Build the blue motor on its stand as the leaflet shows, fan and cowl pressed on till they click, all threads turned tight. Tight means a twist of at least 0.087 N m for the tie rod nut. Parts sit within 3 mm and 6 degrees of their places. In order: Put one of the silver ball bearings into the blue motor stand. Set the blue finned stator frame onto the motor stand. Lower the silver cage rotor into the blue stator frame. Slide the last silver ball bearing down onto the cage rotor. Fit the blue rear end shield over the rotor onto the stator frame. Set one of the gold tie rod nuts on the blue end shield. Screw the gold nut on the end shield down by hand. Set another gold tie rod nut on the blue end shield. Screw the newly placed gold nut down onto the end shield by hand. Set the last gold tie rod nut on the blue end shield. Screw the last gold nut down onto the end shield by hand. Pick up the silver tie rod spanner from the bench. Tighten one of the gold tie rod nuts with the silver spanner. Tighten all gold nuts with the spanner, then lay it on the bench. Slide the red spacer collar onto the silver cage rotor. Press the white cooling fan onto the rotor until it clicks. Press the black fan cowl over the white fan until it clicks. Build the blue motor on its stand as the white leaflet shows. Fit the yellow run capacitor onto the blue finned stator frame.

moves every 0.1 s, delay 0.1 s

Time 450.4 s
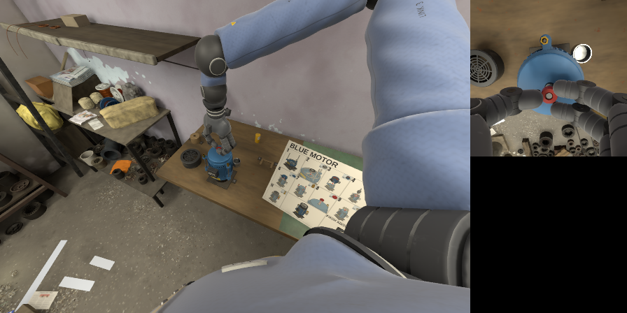C549 R482631367498600502581503441010t500482658i515515660m485513660e583506378 E480549

R499504499
R499504499
R499504498
R500504498
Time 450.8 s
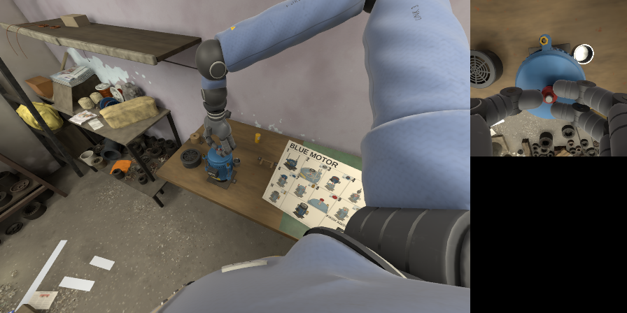C549 R482633367498600502581503441010t500482658i515515660m485513660e582507379 E480549

R500504499
R499503499
hold
hold
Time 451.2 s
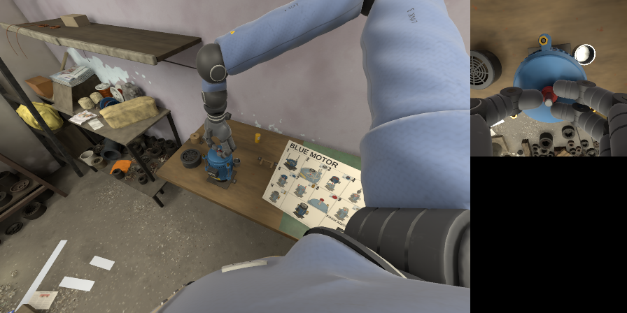C549 R482635367498600502581503441010t500482658i515515660m485513660e582509379 E480549

hold
Rt500504498i500496498m500498499
Rt500501499i500499499m500499499
Rt500499500i500501500m500501500
Rt500498500i500502500m500502500
Rt500496500i500504500m500504500
Rt500495500i500505500m500505500
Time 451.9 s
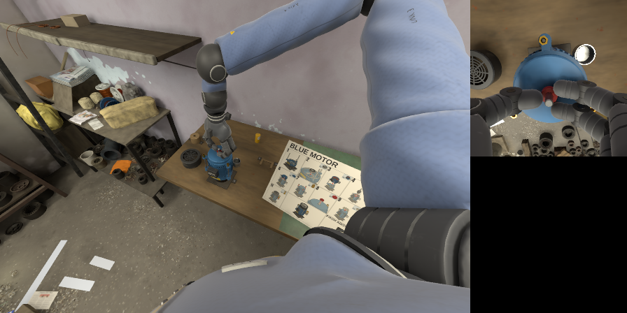C549 R482635367498600502581503441012t500480658i515516660m485515660e582509379 E480549

Rt500491500i500511500m500512500
hold
hold
hold
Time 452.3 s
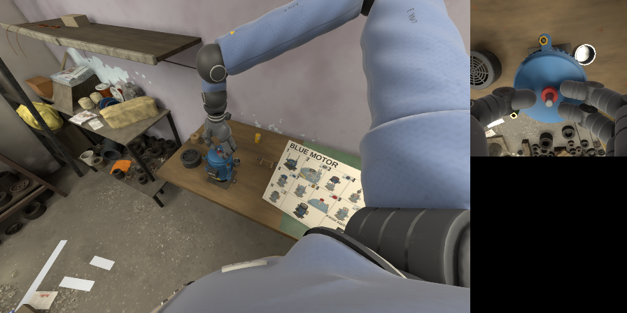C549 R482635367498600502581503441032t500472658i515526660m485526660e582509379 E480549

hold
hold
hold
R500493498
R500487498
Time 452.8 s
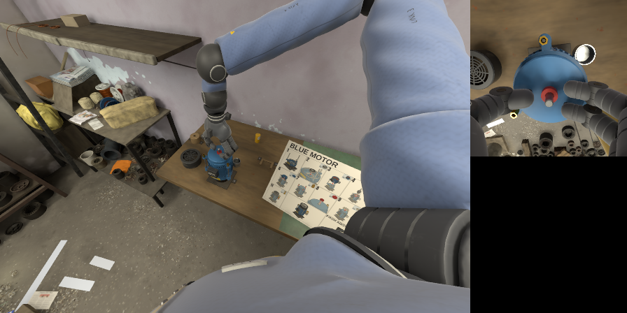C549 R482634367498600502581503441034t500471658i515527660m485527660e582508379 E480549

R499482498e505489495
R499480499
R499482499
R499487499
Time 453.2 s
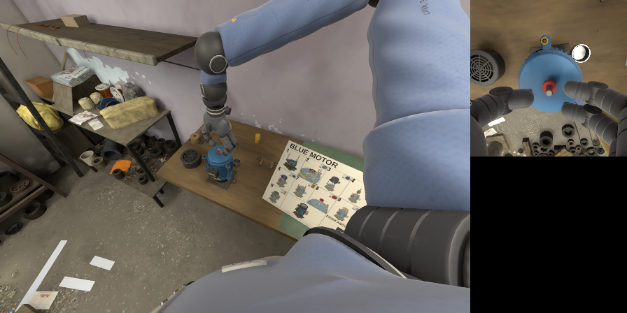C549 R482627367498600502581503441034t500471658i515527660m485527660e584503377 E480549

R499493499
hold
hold
hold
hold
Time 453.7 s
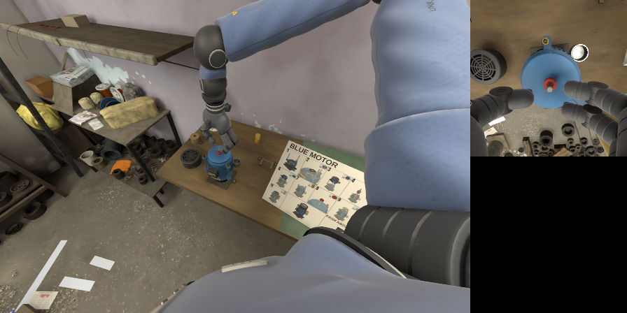C549 R482626367498600502581503441034t500471658i515527660m485527660e584503376 E480549

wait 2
R499499498t500498503i500503503m500503503
Rt500485513i500516513m500516513
Rt500465520i500538520m500539520
Rt500447515i500548515m500548515
Rt500457505i500540505m500540505
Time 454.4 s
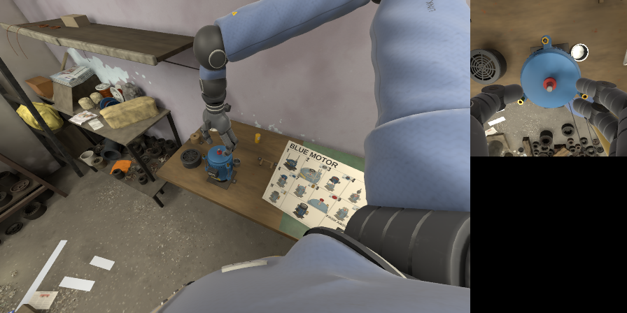C549 R482626367498600502581503441106t500435679i515564680m485564680e584503376 E480549

Rt500473497i500522499m500522499
Ri500514498m500514498
hold
Rt500498500i500504499
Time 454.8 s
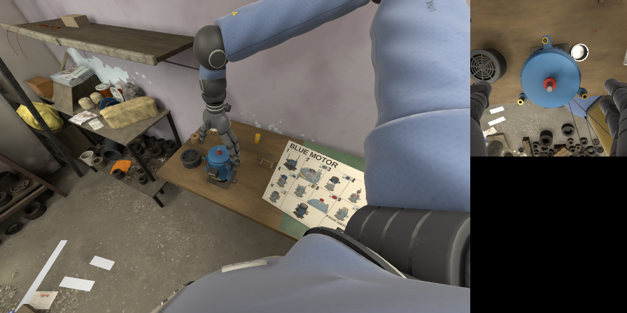C549 R482626367498600502581503441152t500409676i515590679m485590678e584503376 E480549

hold
R500495499500501500500t500511501i500492500m500492500
R500486499500502500500t500513500i500488500m500488500
R498478504500503500500t500511499i500489499m500489499
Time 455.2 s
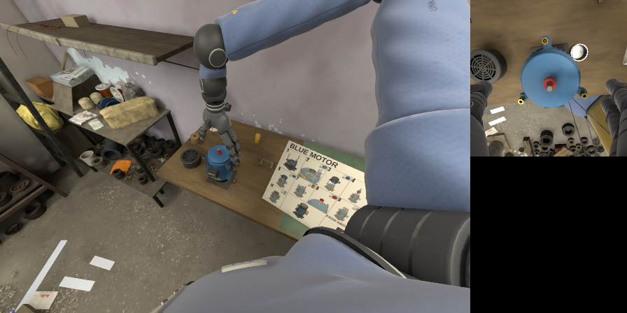C549 R482623367498600502580503440143t500417677i515582679m485583679e585501375 E480549

R496474516500505499500t500508499i500490499m500490499
R493481529500507499500t500507500i500489500m500489500e500493497
R490499541500508500500t500506500i500488500m500488500e495504503
R490514548500507500500t500506500i500488500m500488500e491514509
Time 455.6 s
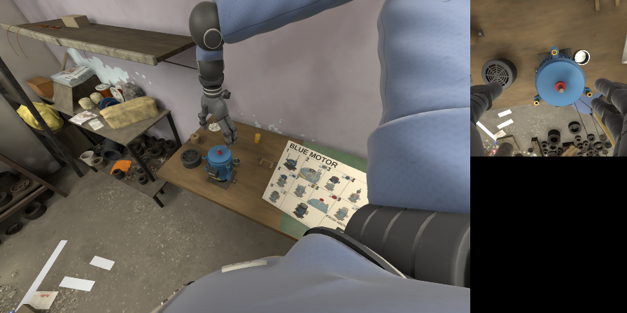C549 R479617379498600501574502432120t500427677i515569678m485569678e584499375 E480549

R490520549500506500500t500506500i500495500m500495500e488518511
R490522548501506500500t500507500i500495500m500495500e487518511
R490522547501506500500t500508500e485519511
R490521546501506500500t500499500i500497500m500497500e484519511
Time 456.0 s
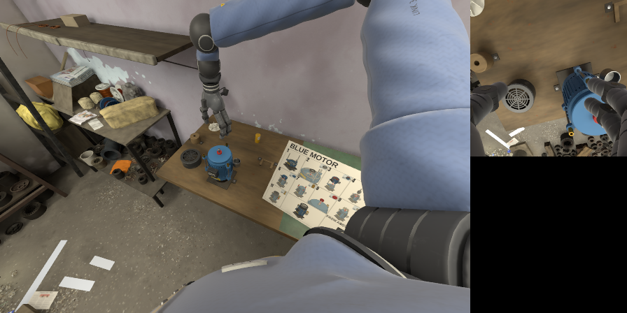C549 R475626401499600500567501426104t500435677i515561678m485561678e577506379 E480549

R490522546501506500500t500499500i500499500e482520511
R490522548502506500500t500499500i500499500e480521511
R490523548502506500500t500506500i500496500m500496500e478520510
R490523548501506501500t500502500i500499500m500499500e475521510
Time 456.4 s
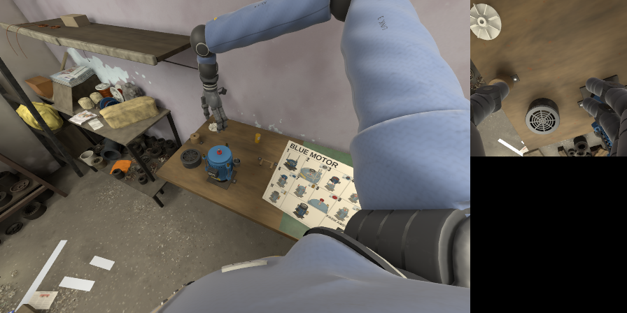C549 R472637422499600500560500420102t500435677i515559678m485560678e568514384 E480549

R490522548501506501500t500503500i500501500m500501500e474521509
R490522547501506500500
R490522547502506500500m500501500
R490523547502506500500
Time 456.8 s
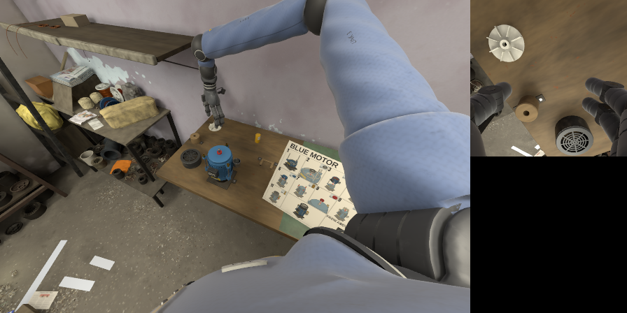C549 R468646444499600499552500415100t500438677i515560678m485560678e555522387 E480549

R490524547502506500500
R490524543501506500500
R492525536501506500500
R494524525502505500500
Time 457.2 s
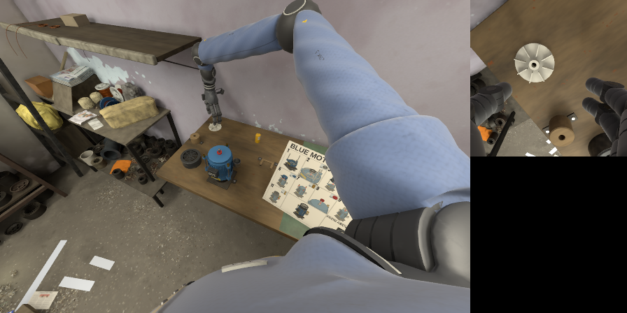C549 R465657463499600499544499410099t500438677i515560678m485560678e540535389 E480549

R497520513502503500500
R499513504
hold
hold
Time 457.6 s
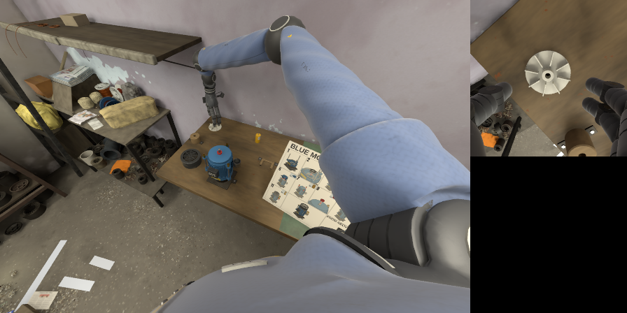C549 R464664467499600500542500409099t500438677i515560678m485560678e536540389 E480549

R499499498501501500500
hold
hold
R499506499
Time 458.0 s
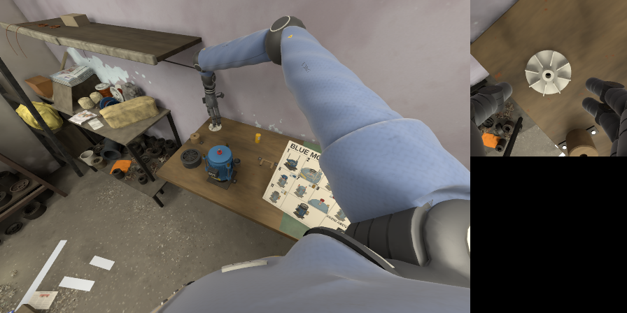C549 R464664467499600501541501409099t500438677i515560678m485560678e536540389 E480549

R499514499
R499522499499500499500
R499526499
R498522499
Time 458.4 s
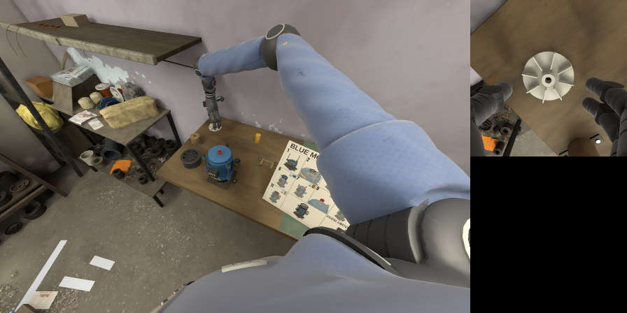C549 R464673467500600499541500409099t500438677i515560678m485560678e533547390 E480549

R500514499501501500500
R500505499
hold
hold
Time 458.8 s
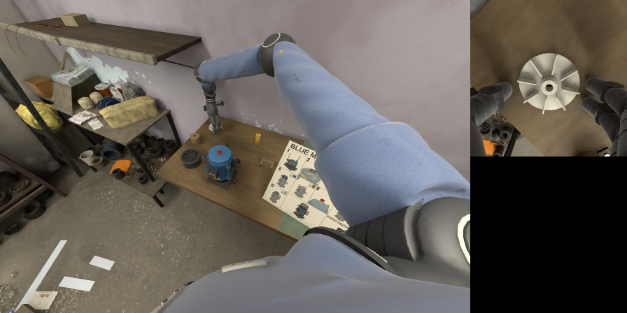C549 R463678467500600500540500408099t500438677i515560678m485560678e532550390 E480549

hold
R500500498
R500501498
R500498499
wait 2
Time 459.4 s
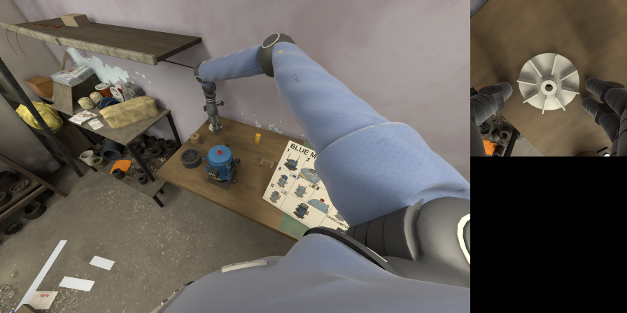C549 R464678467500600500540500408099t500438677i515560678m485560678e532550390 E480549

hold
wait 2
Rt500504500i500496500m500496500
R500498498t500505500i500495500m500495500
Ri500495500m500495500
